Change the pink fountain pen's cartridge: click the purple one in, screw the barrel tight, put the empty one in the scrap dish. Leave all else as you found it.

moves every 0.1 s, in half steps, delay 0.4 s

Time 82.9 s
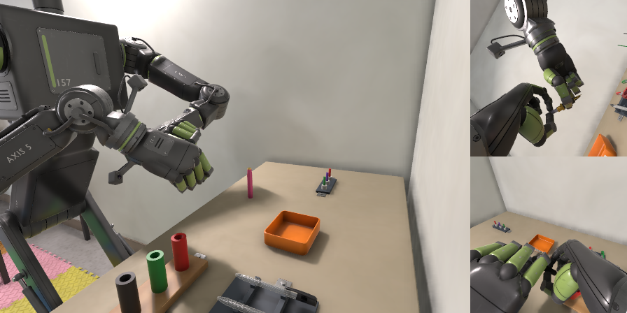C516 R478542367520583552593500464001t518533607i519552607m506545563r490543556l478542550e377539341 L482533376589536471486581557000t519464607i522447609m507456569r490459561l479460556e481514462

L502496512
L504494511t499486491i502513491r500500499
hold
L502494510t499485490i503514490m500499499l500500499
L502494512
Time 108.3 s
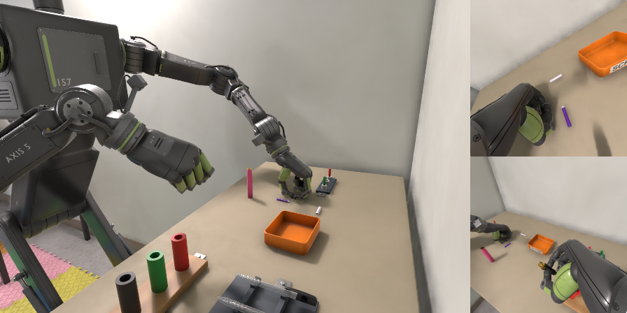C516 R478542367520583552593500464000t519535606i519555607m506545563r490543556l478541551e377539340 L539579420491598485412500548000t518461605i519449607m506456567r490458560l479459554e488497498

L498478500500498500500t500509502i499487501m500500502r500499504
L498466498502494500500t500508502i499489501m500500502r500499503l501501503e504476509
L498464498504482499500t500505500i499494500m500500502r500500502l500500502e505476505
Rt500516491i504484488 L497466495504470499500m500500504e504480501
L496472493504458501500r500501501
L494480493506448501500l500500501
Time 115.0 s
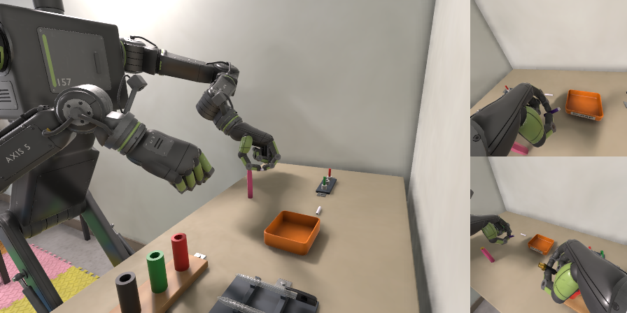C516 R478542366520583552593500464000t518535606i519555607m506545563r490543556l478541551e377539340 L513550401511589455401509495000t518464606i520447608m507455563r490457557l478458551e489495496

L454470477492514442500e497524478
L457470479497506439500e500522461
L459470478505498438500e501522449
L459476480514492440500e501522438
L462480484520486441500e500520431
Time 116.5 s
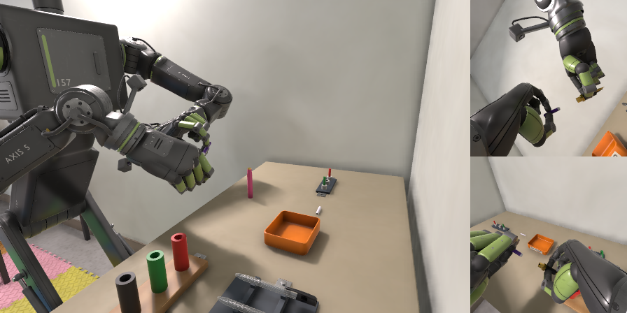C516 R478542366520583552593500464000t517535606i519555607m506545563r490543556l478541551e377539340 L484529384590535473483584552000t518464606i520447608m507455563r490457556l478458551e480517469

hold
hold
L500502502
hold
L500502502
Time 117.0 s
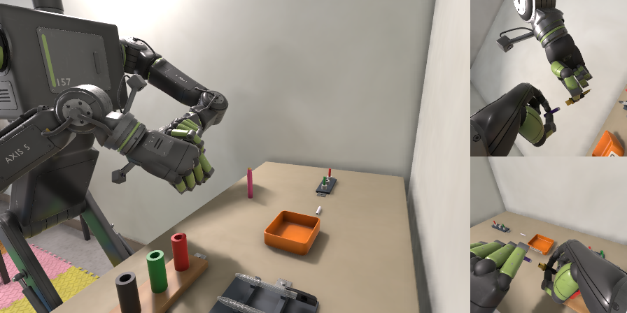C516 R478542366520583552593500464000t517535606i519555607m506545563r490543556l478541551e377539341 L483532381591533474484584552000t518464606i519447608m507455563r490457556l478458551e479519467

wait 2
Lt501493497i501507496r500500501
Lt502485492i503514491m500500502r500501502l501501501
Lt502485491i503514490l501501502
Lt502484490i503515489m500501502
Lt502483490i504516488
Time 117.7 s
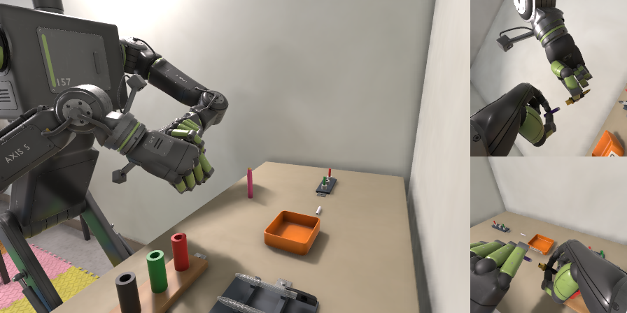C516 R478542366520583552593500464000t517535606i519555607m506545563r490543556l478541551e377539341 L483532381590534474484584552000t518464606i519447608m507455563r490457556l478458551e479519467

Lt502487493i503513491m500500499r500499499l500500499
Li502512492l500499499
L498504500502500500500m500499498r500499498
L497504497l500499499
L494504493502500500500
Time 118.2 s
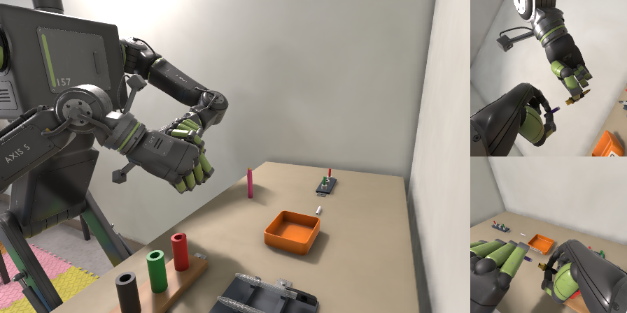C516 R478542366520583552593500464000t517535606i519555607m506545563r490543556l478541551e377539341 L483532381590534474484584552000t518463606i519447608m507456565r490458558l478459553e479519467

L492506491504500499500
L492506493
L495504495502500500500
hold
L498502500
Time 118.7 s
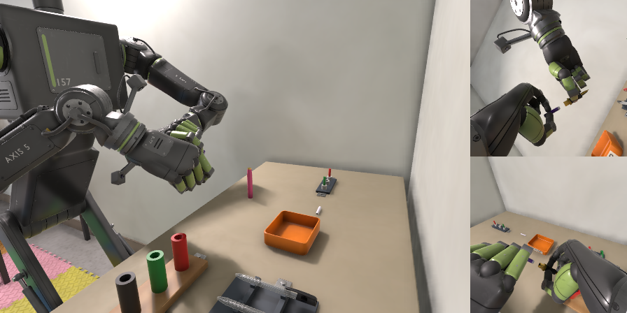C516 R478542366520583552593500464000t517535606i519555607m506545563r490543556l478541551e377539341 L482532379591534475484582554000t519463607i520447608m507455563r490457556l478458551e478519465

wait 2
L498502500498496498500
L498502498495494497500e491512494
L497504497495494497500
L497504495e489514496
L497504495
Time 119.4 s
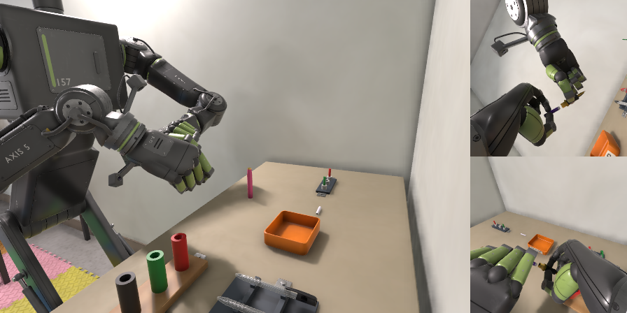C516 R478542366520583552593500464000t517535606i519555607m506545563r490543556l478541551e377539341 L482533378591534475484582555000t519463607i520447608m507455563r490457556l478458551e477520464

L499506494
L499506494
L497506497t501486492i502514490
Lt502484490i503516488
Lt502481488i503518486
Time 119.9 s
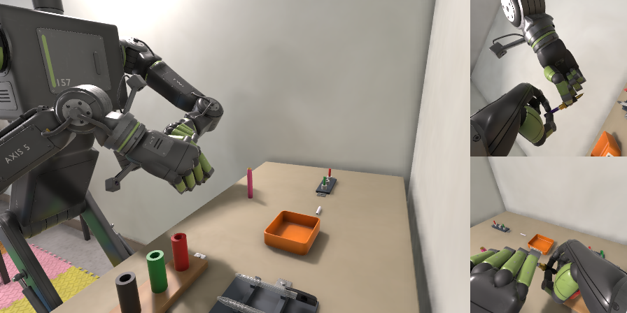C516 R477542366520583552593500464000t517535606i519555607m506545563r490543556l478541551e377539340 L481533377592532478484584552000t519463607i520447608m507455563r490457556l478458551e474524463

Lt502479486i504520484
Lt503477484i505522482
Lt504475481i506523479
L498502502
L499502504
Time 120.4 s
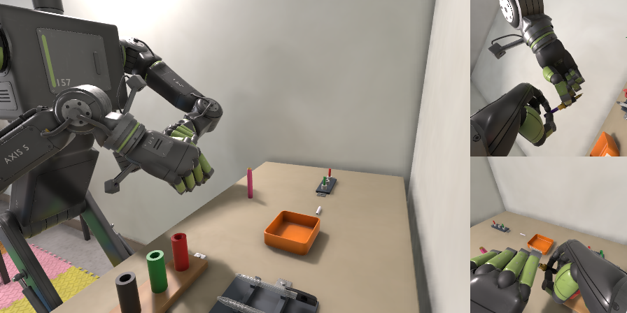C516 R477542366520583552593500464000t516536606i519555607m506545563r490543556l478541551e377539340 L481534376592532478484584552000t518463606i519447608m507455563r490457556l478458551e474524463

hold
L498502502
L498502500
L498504498
L497504497
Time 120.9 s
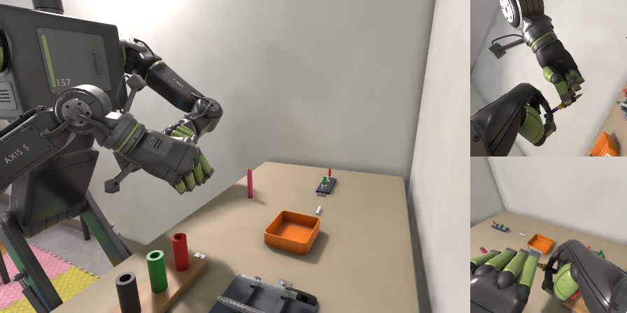C516 R477542366520583552593500464000t516536606i519555607m506545563r490543556l478541551e377539340 L481534377592532477484584553000t519463607i519447608m507455563r490457556l478458551e474524463

Rt504516492 L497504497
L497504495
L497506495e494506499
Le494508501
hold
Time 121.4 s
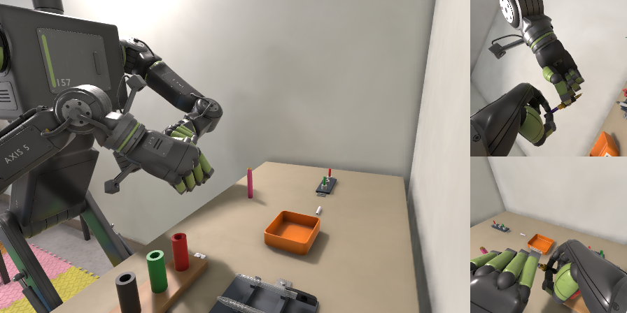C516 R477542366520583552593500464000t516536606i519555607m506545563r490543556l478541551e377539340 L481534376592532478484584552000t519463607i519447608m507455563r490457556l478458551e474524462

hold
hold
L498500502
L500498508
L500496510
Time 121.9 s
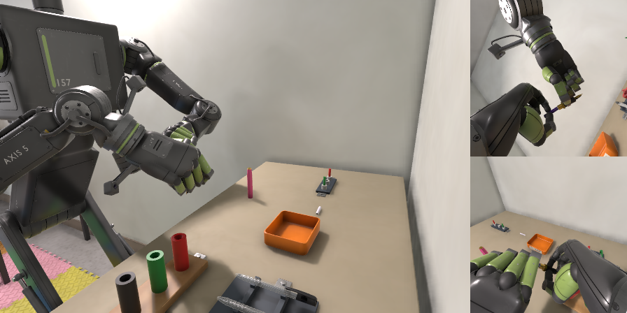C516 R477543366520583552593500464000t516536606i519555607m506545563r490543556l478541551e376539340 L481534376592532478484584552000t519463607i519447608m507455563r490457556l478458551e473526463

L502496510
L502498508t503476483i506522481m500500499
L501500506t502480487i505519485r499499499l500500499
L499500504t501484490i503516488m500499498r499499498
Lt501488493i503513491
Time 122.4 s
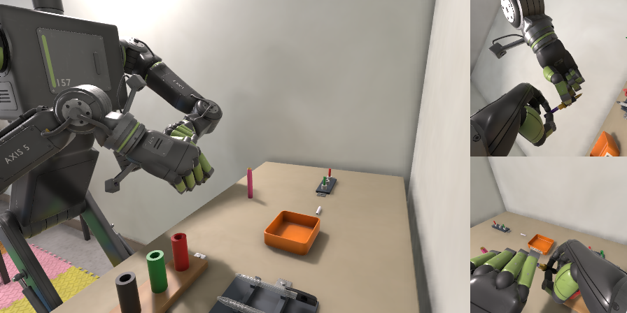C516 R477542366520583553593500464000t517536606i519555607m506545563r490543556l478541551e377539340 L481534377592532477484584553000t519463607i519447608m507455563r490457556l478458551e473525465

hold
Lm500501501r500500501
hold
L500502502504502499500
L500500500510504500500
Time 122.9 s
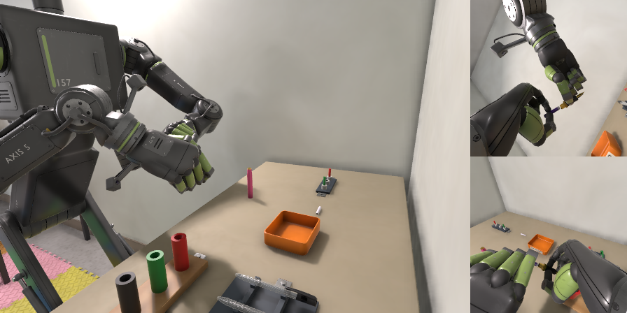C516 R478542366520583552593500464000t517536606i519555607m506545563r490543556l478541551e377539340 L481533378592532477484584553000t518463607i519448608m507454561r489456554l478458550e474525465

hold
L500502498
hold
L498504498
L498504498
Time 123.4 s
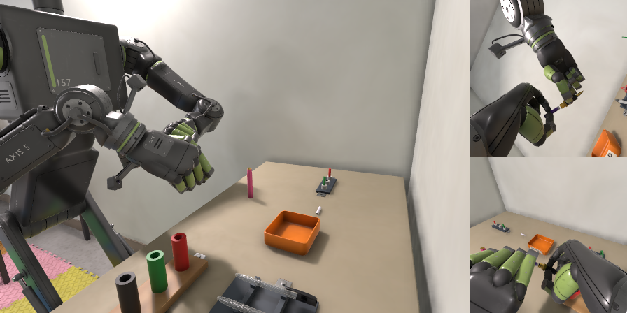C516 R478542366520583552593500464000t517536606i519555607m506545563r490543556l478541551e377539340 L481533378592533477485581557000t518463607i519448608m507455562r490456556l478458550e475524466

hold
L498502498
L498504498
L498504498
L498504498t501485490i503515489r500501500l501500501
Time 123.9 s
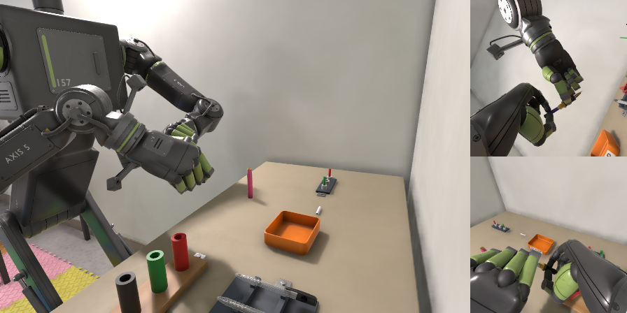C516 R477542366520583552593500464000t517536606i519555607m506545563r490543556l478541551e377539340 L481534377592533477485581557000t518463607i519448608m507455562r490456556l478458550e474524465

Lt502482488i504517487
Lt502480487i504519485
Lt503478485i505521483
Lt503475482i506522480
Lt503474481i506523479
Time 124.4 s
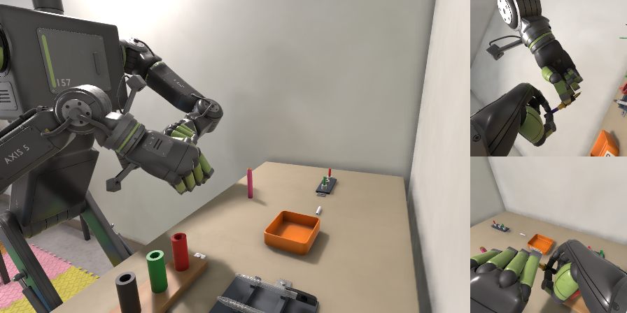C516 R477542366520583552593500464000t517536606i519555607m506545563r490543556l478541551e377539340 L481534376592533477485581557000t518463607i519448608m507455562r490457556l478458551e474525465

L498504498
L497504497
L497504495
L497504495
L497506495
